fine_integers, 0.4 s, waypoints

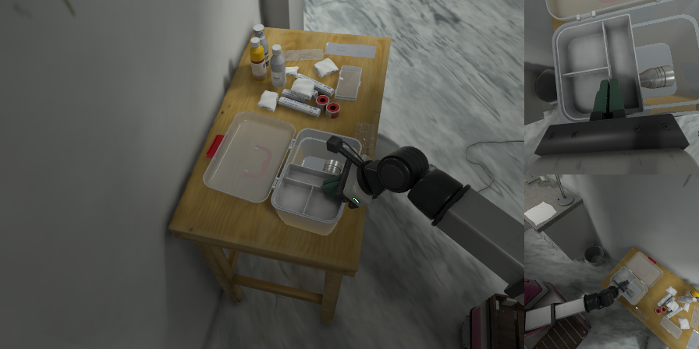R 384 772 104, 7 69 -72, 99 -10 0, 1. Camera -63 733 845, 51 22 -83, 26 -96 -10
38388,77201,10396,-18755,-16982,-7560,145

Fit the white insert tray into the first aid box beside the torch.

38340,77142,10343,-18755,-16983,-7568,2245
